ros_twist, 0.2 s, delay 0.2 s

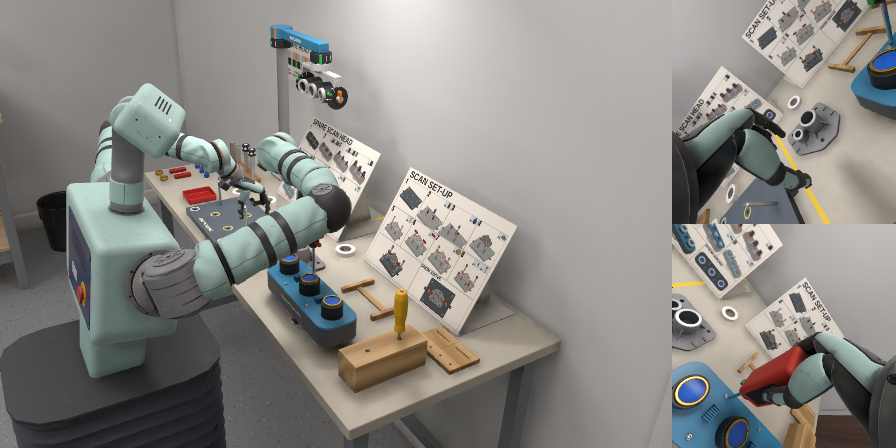R 499 63 1058, -1 -7 -100, 100 7 -1, 35, tips 12 14 105, 17 61 105, 3 62 105. L 442 300 970, 0 1 -100, -100 9 0, 40, tips 13 -3 105, 13 -75 105, 6 -37 62. Base. Camera -151 -1180 1746, 44 77 -46, 87 -49 1

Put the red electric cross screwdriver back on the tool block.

right_twist: {linear: {x: -0.001, y: 0.000, z: 0.019}, angular: {x: 0.00, y: 0.00, z: 0.00}}
right_gripper: {position: 0.020}
right_thumb: {thumb_x: -0.001, thumb_y: -0.007, thumb_z: 0.005}
right_index: {index_x: 0.000, index_y: 0.000, index_z: 0.000}
right_middle: {middle_x: -0.003, middle_y: 0.005, middle_z: 0.003}
left_twist: {linear: {x: 0.000, y: 0.000, z: 0.000}, angular: {x: 0.00, y: 0.00, z: 0.00}}
left_gripper: {position: 0.040}
left_thumb: {thumb_x: 0.000, thumb_y: 0.000, thumb_z: 0.000}
left_index: {index_x: 0.000, index_y: 0.000, index_z: 0.000}
left_middle: {middle_x: 0.000, middle_y: 0.000, middle_z: 0.000}
cmd_vel: {linear: {x: 0.000, y: 0.000}, angular: {z: 0.00}}
